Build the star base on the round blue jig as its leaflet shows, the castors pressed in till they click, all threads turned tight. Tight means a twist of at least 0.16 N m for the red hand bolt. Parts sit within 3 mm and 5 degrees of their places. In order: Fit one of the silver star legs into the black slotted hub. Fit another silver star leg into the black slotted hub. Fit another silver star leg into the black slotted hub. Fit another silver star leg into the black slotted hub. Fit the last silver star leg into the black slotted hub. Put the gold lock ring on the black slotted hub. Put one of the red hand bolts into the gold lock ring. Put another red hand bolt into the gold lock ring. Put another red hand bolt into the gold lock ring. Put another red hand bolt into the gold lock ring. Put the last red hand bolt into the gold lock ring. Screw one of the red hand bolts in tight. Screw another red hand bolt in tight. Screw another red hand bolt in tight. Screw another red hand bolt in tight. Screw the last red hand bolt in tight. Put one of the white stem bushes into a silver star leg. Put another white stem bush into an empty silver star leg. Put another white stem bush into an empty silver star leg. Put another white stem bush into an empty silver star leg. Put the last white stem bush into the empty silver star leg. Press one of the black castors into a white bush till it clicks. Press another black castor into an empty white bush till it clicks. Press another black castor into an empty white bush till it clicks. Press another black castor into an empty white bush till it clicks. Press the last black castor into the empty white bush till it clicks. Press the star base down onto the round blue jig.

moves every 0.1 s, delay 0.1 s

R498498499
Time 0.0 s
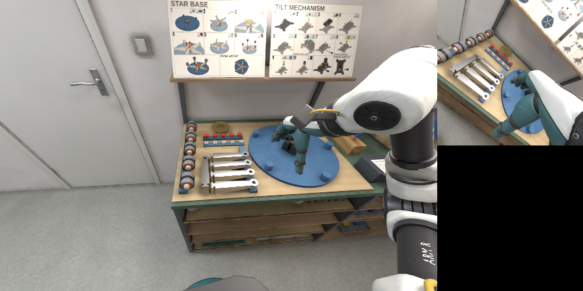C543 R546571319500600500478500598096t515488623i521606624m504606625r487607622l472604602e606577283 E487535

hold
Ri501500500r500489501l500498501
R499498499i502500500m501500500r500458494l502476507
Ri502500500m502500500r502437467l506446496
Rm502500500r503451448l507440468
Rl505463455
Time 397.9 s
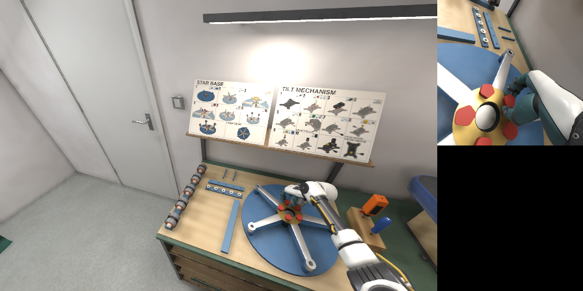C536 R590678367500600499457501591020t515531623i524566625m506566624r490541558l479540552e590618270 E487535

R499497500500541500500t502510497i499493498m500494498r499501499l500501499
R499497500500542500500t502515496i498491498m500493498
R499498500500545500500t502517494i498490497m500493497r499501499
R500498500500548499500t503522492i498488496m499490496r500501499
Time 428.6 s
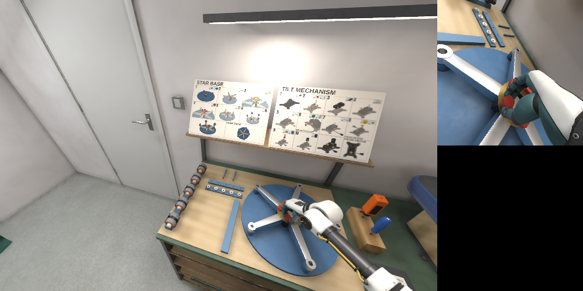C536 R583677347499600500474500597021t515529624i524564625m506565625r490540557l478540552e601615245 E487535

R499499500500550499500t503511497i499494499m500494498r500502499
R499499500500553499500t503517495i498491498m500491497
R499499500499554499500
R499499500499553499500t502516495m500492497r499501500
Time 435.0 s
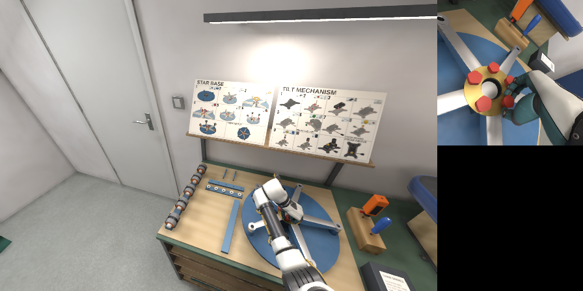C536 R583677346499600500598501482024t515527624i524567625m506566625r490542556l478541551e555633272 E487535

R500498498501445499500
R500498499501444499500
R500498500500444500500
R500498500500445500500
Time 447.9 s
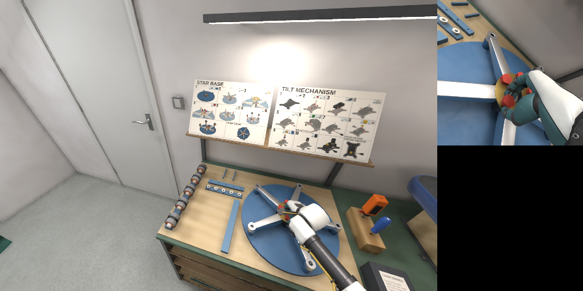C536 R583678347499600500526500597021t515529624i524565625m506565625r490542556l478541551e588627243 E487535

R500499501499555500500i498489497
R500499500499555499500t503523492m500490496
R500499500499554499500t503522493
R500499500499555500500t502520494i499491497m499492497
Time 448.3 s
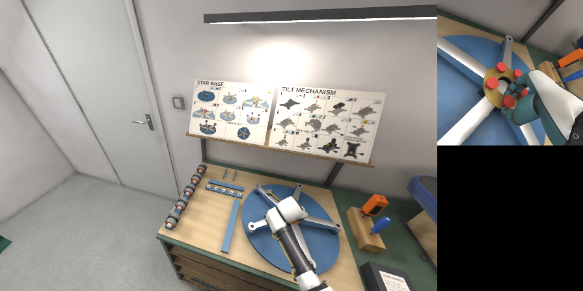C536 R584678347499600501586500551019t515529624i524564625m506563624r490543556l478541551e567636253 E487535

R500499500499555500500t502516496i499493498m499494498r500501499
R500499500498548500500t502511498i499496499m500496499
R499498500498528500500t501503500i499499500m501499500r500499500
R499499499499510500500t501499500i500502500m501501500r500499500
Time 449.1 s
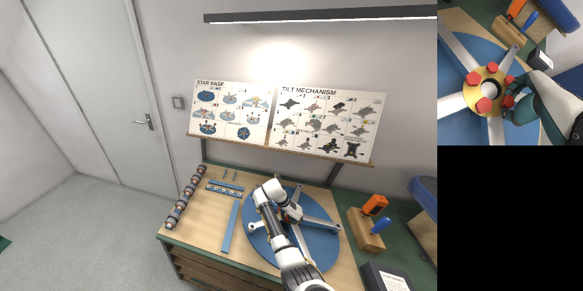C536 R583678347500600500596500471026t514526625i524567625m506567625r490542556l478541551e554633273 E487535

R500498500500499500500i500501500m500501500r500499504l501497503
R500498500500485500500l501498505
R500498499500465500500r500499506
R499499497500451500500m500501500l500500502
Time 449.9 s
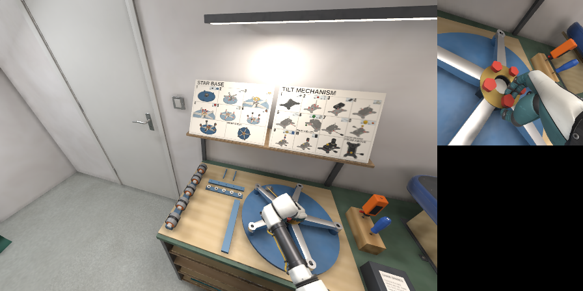C536 R584678347500600500584500555028t515525624i524569625m506568625r490540565l478539557e565636255 E487535

R499498500501447500500m500501500l501500502
R498498499501446501500m500499500
R499498499500447501500
R499498500500450501500
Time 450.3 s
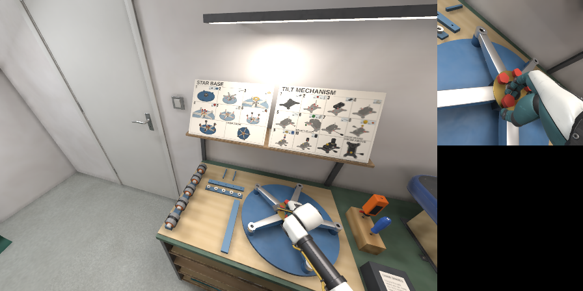C536 R583678347500600500524500597029t515525624i524569625m507569626r490540566l479539559e585629243 E487535

R499497501501455501500
R499498501501459501500
R500498500500461500500
R500498501500462500500
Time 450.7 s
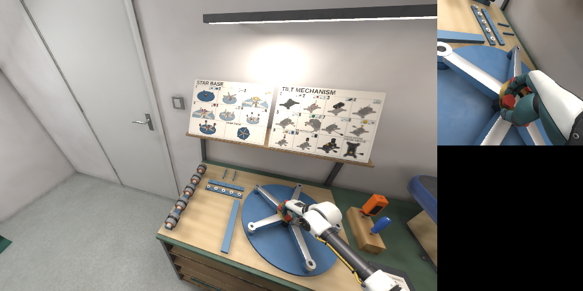C536 R583678347500600500462500593028t515525624i524569625m507568625r490540566l479539559e601615246 E487535

R499498501500461500500m500502500
R499498501500459500500
R498498500500458501500t500504500i499500500m500501500
R498498500500454501500t501511497i499495499m500494498
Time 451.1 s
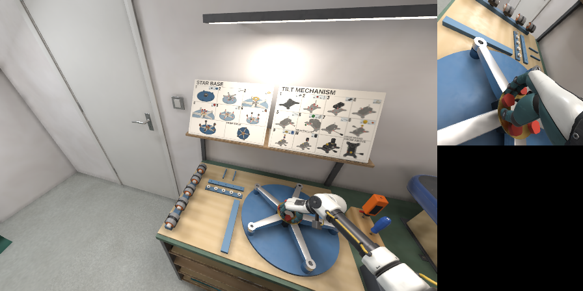C536 R584678347501600500419500559029t515525624i524569625m506569625r490540566l479539559e603611255 E487535

R498498500500451500500t503530489i498486496m499484494r500500498l500501498
R498498500500464500500t506543477i498476491m499476489r500500497l500500497
R497498500500485500500t505541478i498478492m499478490r500500497
R498498499500514499500t504540479i497480493m499480491r500500497l501500498
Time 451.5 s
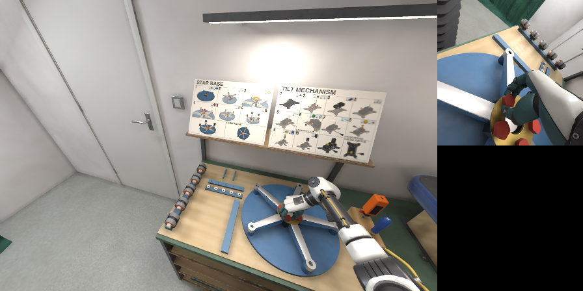C536 R583678347499600501400499508018t517531623i524565624m508564624r490540564l479539557e594614271 E487535

R499498498500537499500t503537482i496483494m498482492r500500497l501501498
R499498498500546500500t502531486i497486496m498485494r500500497l501501498
R499499498500545500500t501524491i498490497m498488496r500500497l500500498
R499499499500542500500t501515495i499494498m499492497l500500498
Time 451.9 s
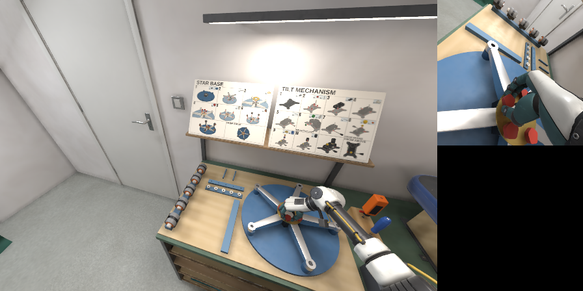C536 R583678347500600500415500552018t516531624i524565625m506565625r490540560l479540554e601612261 E487535

R499499500500540500500t500509497i499497499m500495498r500501497l500500498
R498499500500538500500t500506499i499498500m500496499l500501498
R498499500501538500500
R499499500501540500500t501513496i499495499m500494498r499501499l500501499
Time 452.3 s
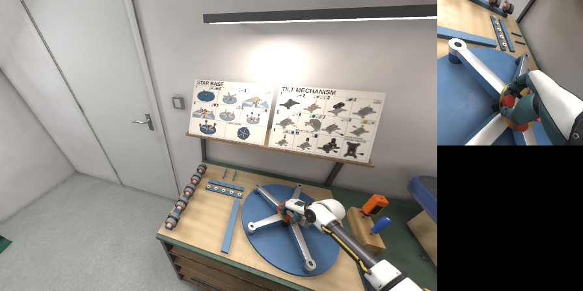C536 R583678347500600500455500589021t515530624i524566625m506565625r491541557l479540552e604612249 E487535

R499499500500541500500t501515495i499494498m500493497l500501499
R499499501500544500500i499493498m500492497r499502499
R499499501500549499500t501515496i499492498m500491497
R500499501500553499500t501519494i499491498m500490497
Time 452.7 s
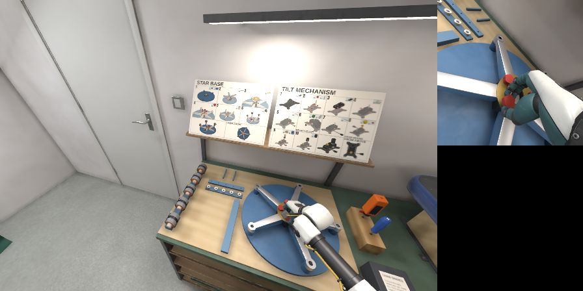C536 R583678347499600500513500599020t515530624i524565625m506565625r490542556l478542551e594622243 E487535

R500499501499554499500
R500499500499554500500t501517495i499493498m500491497
R500499500499553499500t501515496i499494499m500493498
R500499500499552499500t501512497i499496499m500494498
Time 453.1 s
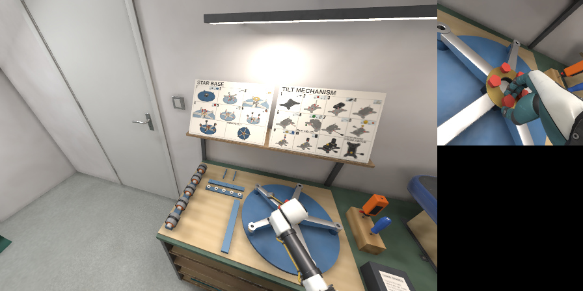C536 R584678347499600500578501563020t515530624i524565625m507564625r490543556l478542551e572634249 E487535

R500499500499553499500t500510497i499497499m500496498
R500499500500553500500t500508498i499498499m500497499
R500499499500551500500t501506498i499499499m500498499
R500499499499535500500t501503500i500499500m500499500
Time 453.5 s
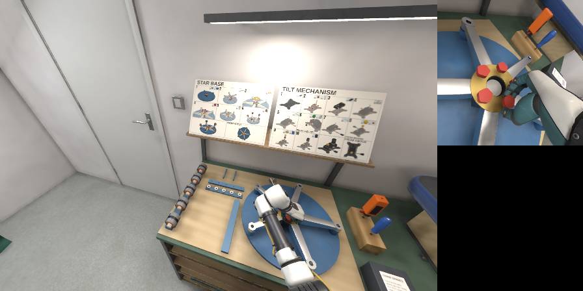C536 R584678347499600501600501494021t514529624i524565625m507565625r490543556l478542551e558635265 E487535

R500499499499516500500t501500500i500500501m500501500
Rt502498500i500502500m500502500
Rt502497500i500504500m500503500
hold
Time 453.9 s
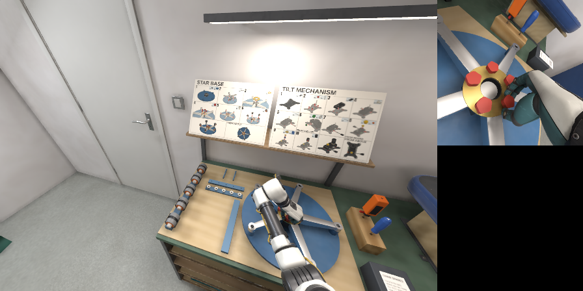C536 R584678347499600500596501471025t514526624i524566625m507566625r490543556l478542551e555633273 E487535

R499498500i500501500
hold
Rm500501500
Rr500498504l500499501
R499498500500495500500r500499504l501498505
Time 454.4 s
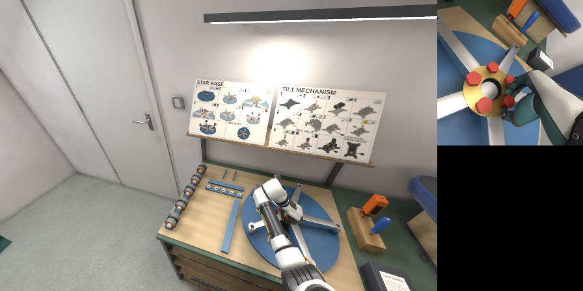C536 R583678347499600500596501472029t515525624i524568625m507569626r490543556l478542551e555633273 E487535

R499498500500487500500r500500505l500499504
R499499500501473500500i500501500m499500500r500499505l500499503
R500499499501460500500r500499505l500500502
R500498498501452499500r500499503
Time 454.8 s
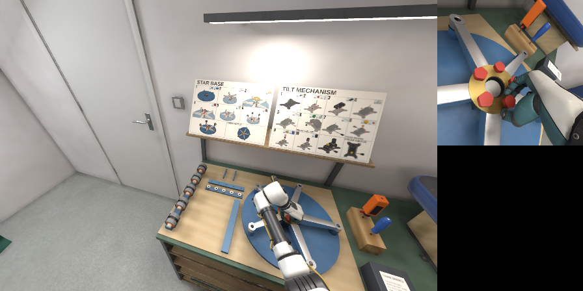C536 R583678347499600500600501498028t515525624i524569625m506567625r490541563l478540555e556634269 E487535

R501498499501450499500r500500502l501500502
R501499501501449500500m501505501
R501499502500449501500m502506501l500500502
R500499501500449501500m501503500l500500502
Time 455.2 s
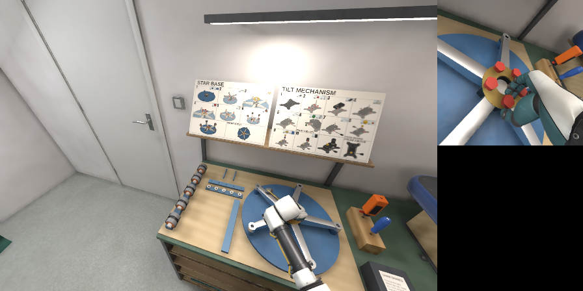C536 R584678347500600500578500562029t515525624i524569625m506569626r490540566l479539558e567636253 E487535

R498498500501449500500m500500499
R498498500501449500500m499499500
R498498500501451501500
R499497501501466501500
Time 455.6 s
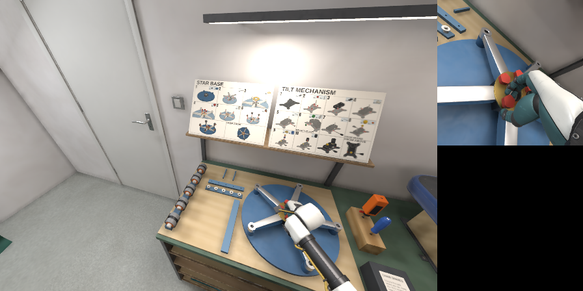C536 R583678347501600500518500598030t515525624i524569625m506569625r490540566l478539559e586628244 E487535

hold
R499498501500497501500
Rt500504500i500497500m500496500
R499499500500500500500t500505500i500495500m500495500
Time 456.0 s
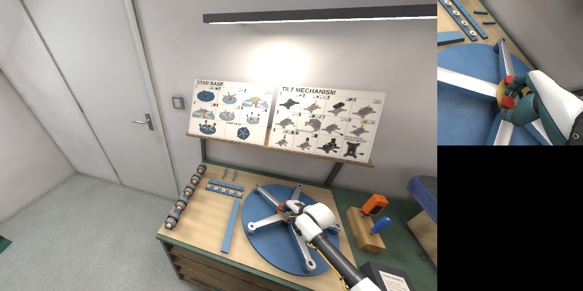C536 R583678347499600500497500600029t515525624i524569625m506569626r490540566l478539559e595621243 E487535

Rt500501500i500495500m500494500
Ri500495500m500494500
R499499500i500495500m500499500
Rt501514496i499495498m500495497
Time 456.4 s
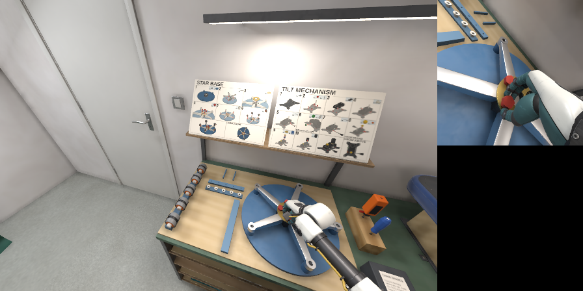C536 R583678347500600501497499600023t515525625i524564626m506563626r490540566l478539559e595621244 E487535

Rt503530490i498489496m500488494r500500497l501500498
Rt505542481i497482492m499481490
R499498500500501500500i497481492r500500497l501500497
R499498500500514500500t506540481i496480492m499480490r500500497
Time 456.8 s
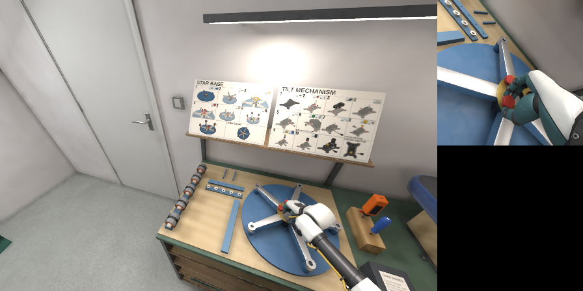C536 R583678347499600500497500600019t514529624i524563625m505562625r490540563l479539557e595621243 E487535

R499498501500531500500l501500498
R498498501500542500500m500482491r500500497l500500498
R498498501499546500500t506536484i497481493m500484493l500500498
R499499501499546499500t508539481i497479491m501482491r500501497l500500498
